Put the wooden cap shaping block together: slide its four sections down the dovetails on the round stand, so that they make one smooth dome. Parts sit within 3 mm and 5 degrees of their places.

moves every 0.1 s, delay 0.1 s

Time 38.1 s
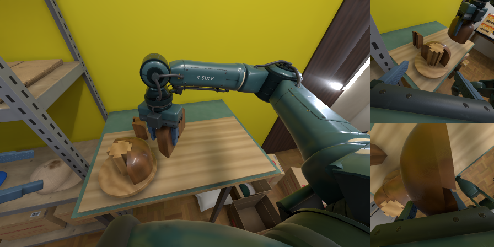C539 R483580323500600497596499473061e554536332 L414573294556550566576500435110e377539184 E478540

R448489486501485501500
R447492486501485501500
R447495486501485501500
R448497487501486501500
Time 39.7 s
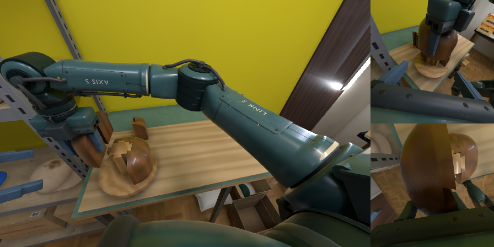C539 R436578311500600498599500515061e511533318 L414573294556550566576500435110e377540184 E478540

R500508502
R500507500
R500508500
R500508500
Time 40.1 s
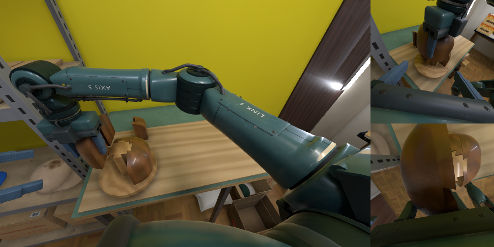C539 R436583312501600497599500516061e510535318 L414573294556550566576500435110e377539184 E478540

R500507500
R500504500
hold
hold
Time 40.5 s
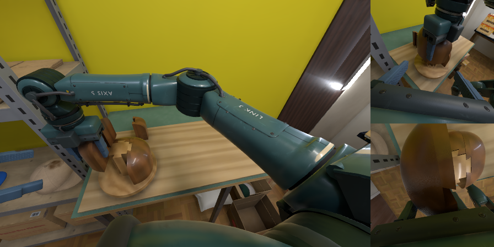C539 R436586312501600497599499516061e510537318 L414573294556550566576500435110e377539184 E478540

hold
R500509500
R500520500
R500528500
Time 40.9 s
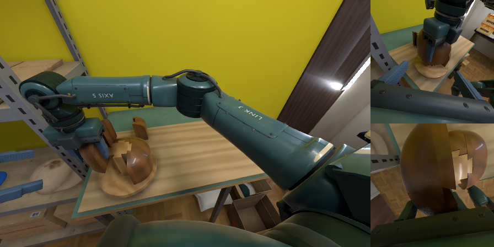C539 R436590312501600497599500516061e510539318 L414573294556550566576500435110e377539184 E478540

R500529500
R500529500
R500529500
R500527500
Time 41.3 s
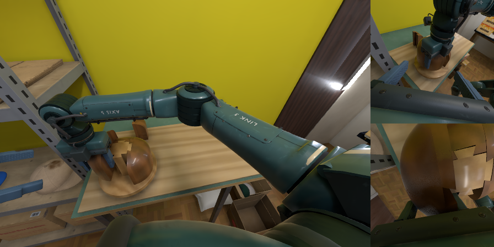C539 R436603312501600497599499516061e510545318 L414573294556550566576500435110e377539184 E478540

R500523500
R500517500
R500512500
R500505500
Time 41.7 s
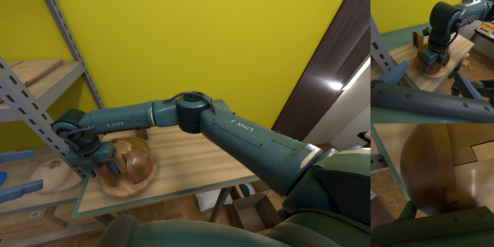C539 R436611312501600497599499516061e510549317 L414573294556550566576500435110e377540184 E478540

hold
hold
R500501500500500500510
R499500500500500500505
R499497499
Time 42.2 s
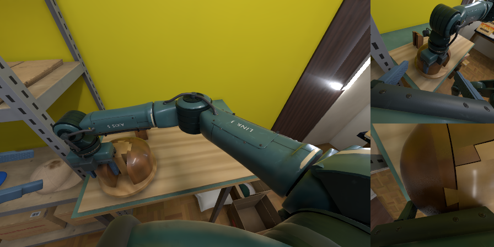C539 R436611312500600498599500516065e510550317 L414573294556550566576500435110e377540184 E478540

R501492498
R502479495
R502466493500500500508
R503454493
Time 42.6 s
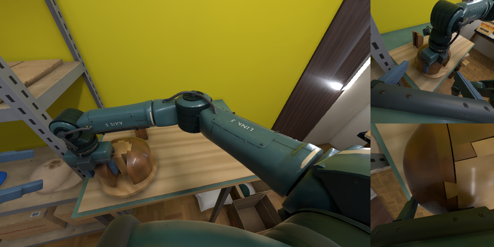C539 R436605310501600498599500516066e510546318 L414573294556550566576500435110e377539184 E478540

R506451496501499500500
R512459512504491501500
R515475528508482502500
R518487540512474504500
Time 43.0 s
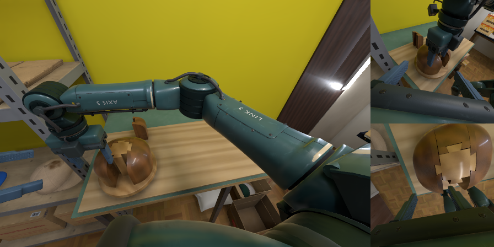C539 R439588312500600502597500524074e514537321 L414573294556550566576500435110e377540184 E478540

R521491545514469507500
R522494547514466509500
R521497547513466511500
R519500547512466512500
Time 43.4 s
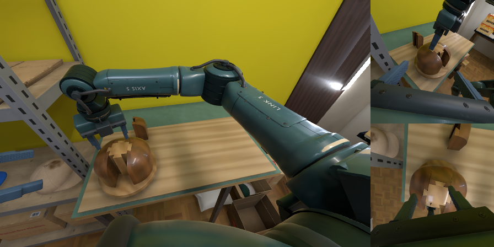C539 R447584331484597518577501564074e533535329 L414573294556550566576500435110e377539184 E478540

R518501547511465514500
R515503545509465515500
R514505544507466516500
R512508542505468516500
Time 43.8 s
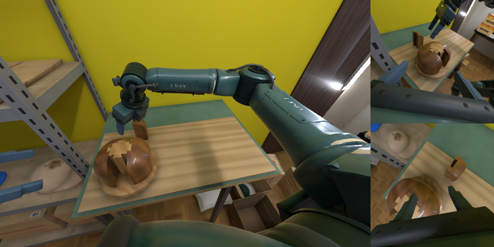C539 R454585349457589516537501593074e555543333 L414573294556550566576500435110e377539184 E478540

R511509540503470516500
R508510536502471515500
R507510534501473514500
R505510529500479511500
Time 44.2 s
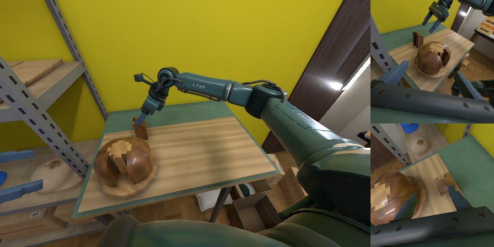C539 R459589366436577495494502600074e558554331 L414573294556550566576500435110e377539184 E478540

R504510525500488507500
R502508516501494503500
R501504507
hold
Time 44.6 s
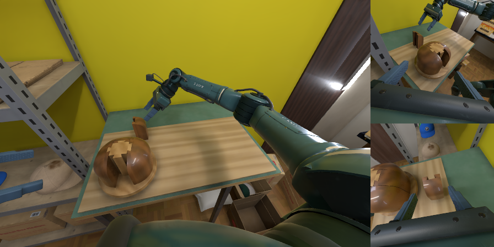C539 R460593374431571484478501598074e552557331 L414573294556550566576500435110e377539184 E478540

hold
R497508499500501499500
R493516497
R488521495501501499500
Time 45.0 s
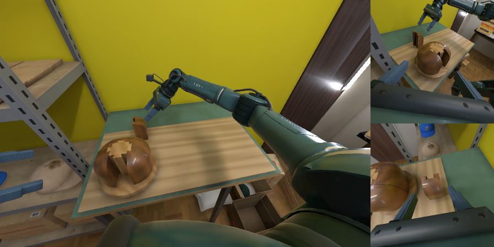C539 R460594374431571484478501598074e552557331 L414573294556550566576500435110e377540184 E478540

R486520496501501499500
R486516497
R489512498
R494506498
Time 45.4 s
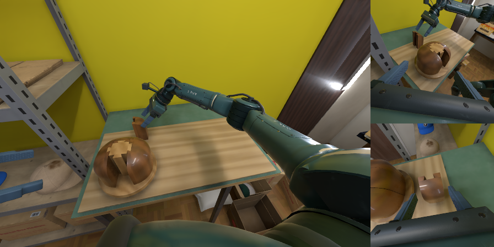C539 R455602373432572485479500598074e547560330 L414573294556550566576500435110e377540184 E478540

R498502499
hold
hold
R500500500500500500460
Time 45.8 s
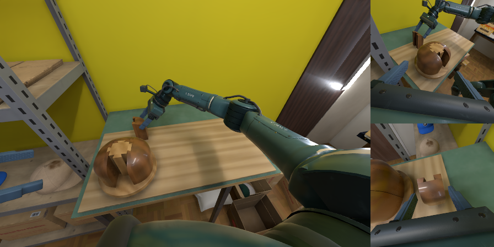C539 R453604372432572486480500598074e546561329 L414573294556550566576500435110e377540184 E478540

R500500500500500500460
R500500500500500500460
R500500500500500500460
R500500500500500500460
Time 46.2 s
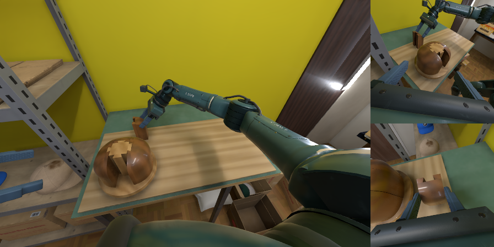C539 R453604372432572486480500598055e546561329 L414573294556550566576500435110e377540184 E478540

R500500500500500500490
R500496500500500500490
R500489500500500500490
R500482500
R500481500
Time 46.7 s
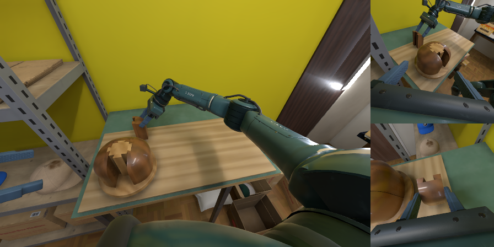C539 R453601372432572486480500598055e546559330 L414573294556550566576500435110e377539184 E478540

R500485500
R500492500
hold
hold
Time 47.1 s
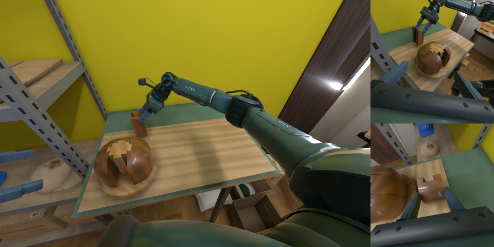C539 R453596372432572486480500598055e547557330 L414573294556550566576500435110e377539184 E478540

R500491497500503500500
R500482493500506500500
R499474488500512500500
R499470484500518500500
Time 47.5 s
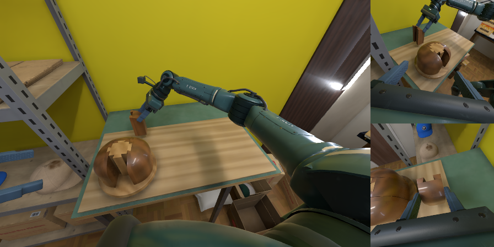C539 R453592370432572490486500599055e552555331 L414573294556550566576500435110e377540184 E478540

R498465478500524500500
R498462473500527500500
R498463468499528500500
R499466467499529500500e502474501 Le500499500
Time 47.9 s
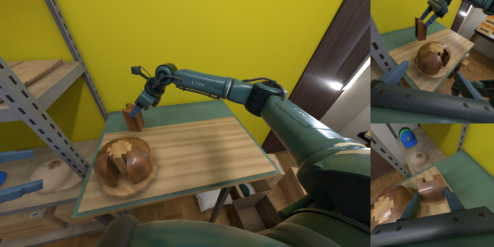C539 R452577361433572515520499598055e561543332 L414573294556550566576500435110e377540184 E478540

R499468464499531500500
R499470459500533500500
R500472453500535500500
R500477449500536500500
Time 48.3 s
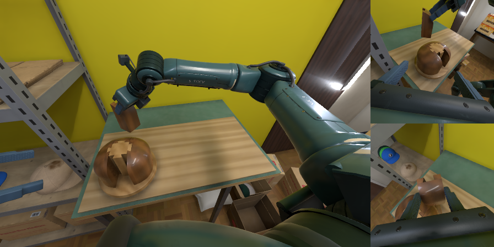C539 R452564345446572543561498579055e553533332 L414573294556550566576500435110e377540184 E478540

R501485449500535500500
R501493447500534500500e437474482
R502501450500531499500e441469476
R502506456500527499500e448469472
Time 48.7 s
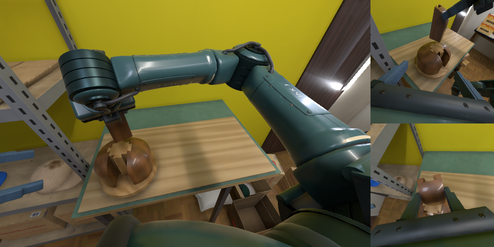C539 R452559324472571564591499541055e530522326 L414573294556550566576500435110e377539184 E478540

R502510464500521499500e460474473
R501511471500514500500e471481477
R500509480500507500500e482487484
R500505490
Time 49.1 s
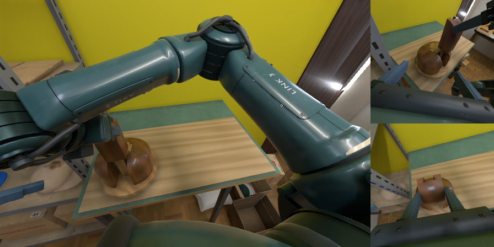C539 R453563310490571570599498516055e517513316 L414573294556550566576500435110e377540184 E478540

R500501497
hold
hold
R497505500501501502500e498499498
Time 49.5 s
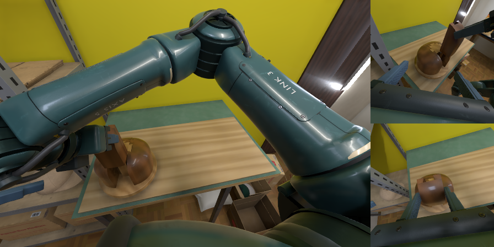C539 R453564308490571570599498515055e516513316 L414574294556550566576500435110e377540184 E478540

R495509500501501503500e496498496
R496507500e497498497
hold
R500500500
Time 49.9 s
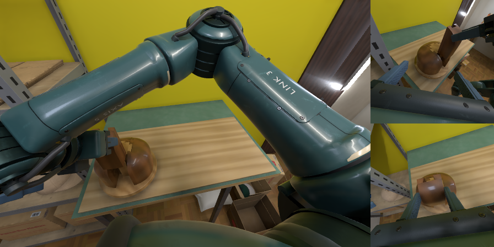C539 R451566308489570570599501515055e515512315 L414573294556550566576500435110e377540184 E478540

hold
R500501500
R500504500e499499499
R501508500e498496497
R501510499e498495496
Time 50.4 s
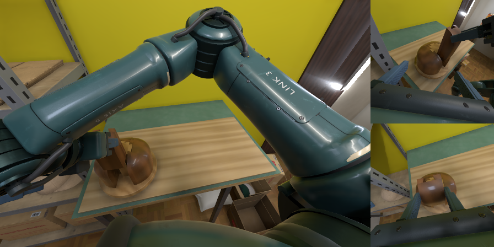C539 R451568309489570570599501514055e515512315 L414574294556550566576500435110e377540184 E478540

R500509499e498496496
R500505500e499497497
hold
hold
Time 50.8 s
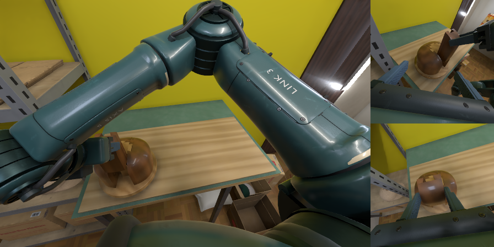C539 R451570308489570570599501515055e515510313 L414573294556550566576500435110e377540184 E478540

R500510500
R500521500
R500528500
R500529499
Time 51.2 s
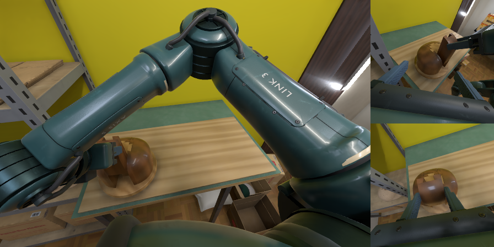C539 R451577309489570570599501515055e513514314 L414573294556550566576500435110e377540184 E478540

R500529499
R500529500
R500526500
R501523499
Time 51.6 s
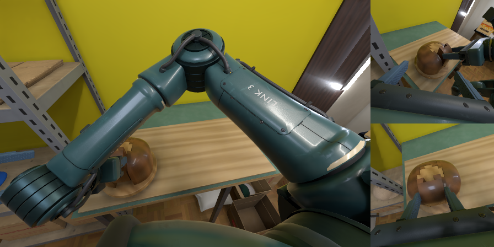C539 R451590308489570570599501515055e510521314 L414573294556550566576500435110e377540184 E478540

R500516499
R500511500
R500506500500501500500
hold
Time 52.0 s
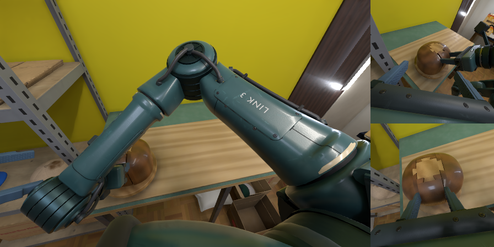C539 R451594308489570570599501514055e508524314 L414573294556550566576500435110e377540184 E478540

hold
R500501500500500500513
R500500500500500500518
R501497499
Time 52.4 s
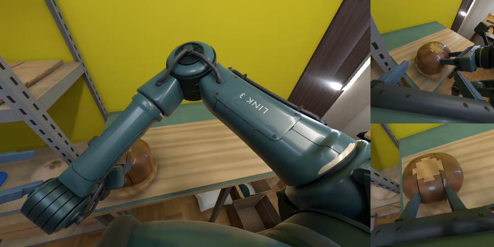C539 R451595308489570571599501514068e508524314 L414573294556550566576500435110e377540184 E478540

R502492497
R505481495
R512472494
R526470498
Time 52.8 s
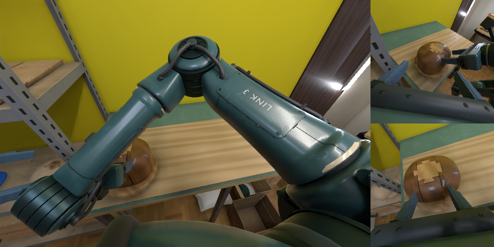C539 R454588307489570571599501514073e511520315 L414573294556550566576500435110e377540184 E478540

R538473502
R546478506e537479514
R549482506e539479512
R549485506e540472506
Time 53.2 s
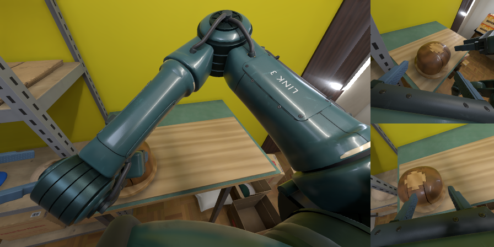C539 R471578308488570570599502515073e525511320 L414573294556550566576500435110e377540184 E478540

R550488506e542473503
R544491505
R536494504
R520496503
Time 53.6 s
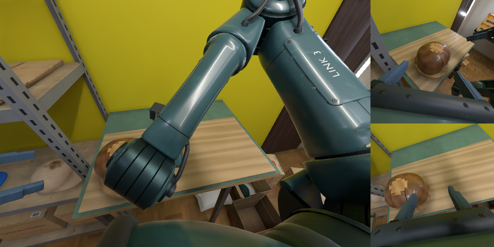C539 R489574310488570570599502515073e541504322 L414573294556550566576500435110e377540184 E478540

hold
R501500500
hold
hold
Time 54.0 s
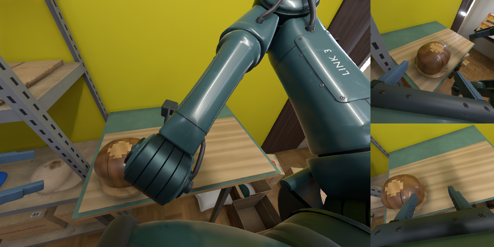C539 R491574310489570571599501514073e543504322 L414573294556550566576500435110e377540184 E478540

hold
hold
hold
hold
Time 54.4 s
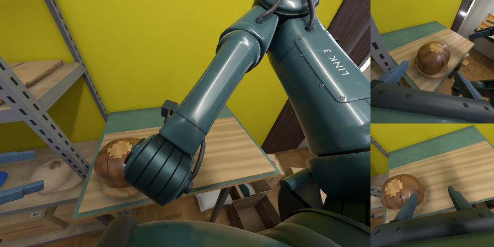C539 R491574310489570571599501514073e543504322 L414573294556550566576500435110e377540184 E478540

hold
hold
hold
hold
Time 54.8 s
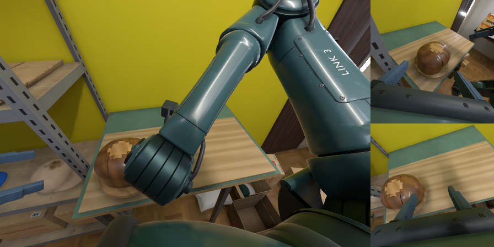C539 R491574310489570571599501514073e543504322 L414573294556550566576500435110e377540184 E478540

done
